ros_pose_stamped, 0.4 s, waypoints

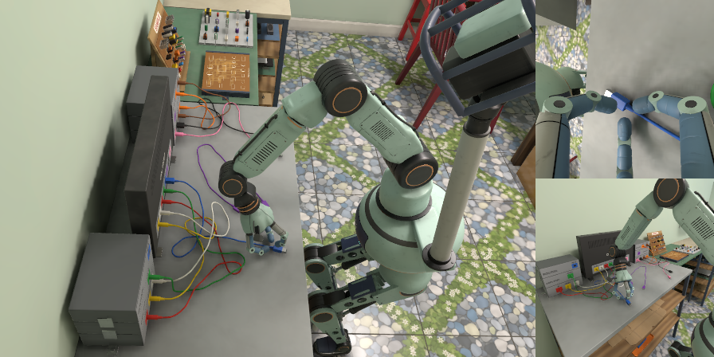R 334 159 17, -48 21 -85, 77 -35 -53, 22, tips 0 -19 132, 16 10 132, -17 9 133. Base. Camera 481 931 1123, -9 -68 -73, -100 4 9
pose: {position: {x: 0.3343, y: 0.1589, z: 0.0175}, orientation: {x: -0.809, y: -0.521, z: 0.151, w: 0.228}}
gripper: {position: 0.0221}
thumb: {thumb_x: 0.0000, thumb_y: -0.0190, thumb_z: 0.1324}
index: {index_x: 0.0164, index_y: 0.0098, index_z: 0.1324}
middle: {middle_x: -0.0167, middle_y: 0.0093, middle_z: 0.1327}
base: {forward: 0.0000, left: 0.0000, turn_left: 0.000}

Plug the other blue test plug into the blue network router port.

pose: {position: {x: 0.3328, y: 0.1607, z: 0.0049}, orientation: {x: -0.809, y: -0.521, z: 0.150, w: 0.229}}
thumb: {thumb_x: 0.0000, thumb_y: -0.0182, thumb_z: 0.1328}
index: {index_x: 0.0170, index_y: 0.0104, index_z: 0.1324}
middle: {middle_x: -0.0173, middle_y: 0.0094, middle_z: 0.1328}
base: {forward: 0.0002, left: 0.0000, turn_left: 0.000}
